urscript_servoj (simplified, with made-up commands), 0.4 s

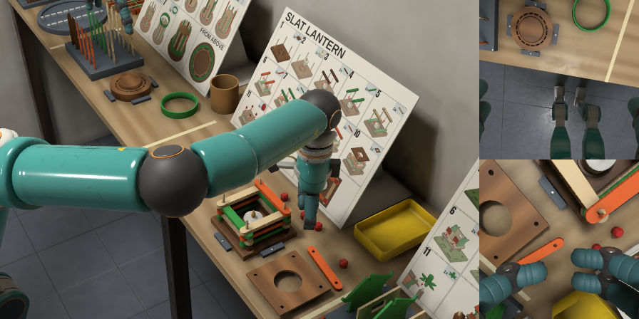R joints 125 93 -103 81 108 -81 -36, 536 -482 97, 0 1 -100, 69 73 1, 19, tips 0 -19 130, 12 18 131, -12 18 131. L joints 136 61 -75 91 -67 104 -27, 509 129 263, 0 0 -100, 0 -100 0, 126, tips 0 75 145, 12 -74 147, -12 -74 147. Torso joints 360. Base. Camera -110 -1078 953, 49 60 -64, 77 -63 0
right: servoj([2.1845, 1.6311, -1.8016, 1.4091, 1.8895, -1.4197, -0.6352])
right: rq_move(216)
right: set_thumb([0.000, -0.019, 0.130])
right: set_index([0.012, 0.018, 0.131])
right: set_middle([-0.012, 0.018, 0.131])
left: servoj([2.3696, 1.0679, -1.3004, 1.5822, -1.1751, 1.8143, -0.4701])
left: rq_move(0)
left: set_thumb([0.000, 0.075, 0.145])
left: set_index([0.012, -0.074, 0.147])
left: set_middle([-0.012, -0.074, 0.147])
set_torso([0.360])
set_base([0.000, 0.000, 0.0000])

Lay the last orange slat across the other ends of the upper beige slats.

right: servoj([2.0378, 1.6282, -1.7747, 1.2707, 1.9148, -1.3483, -1.2692])
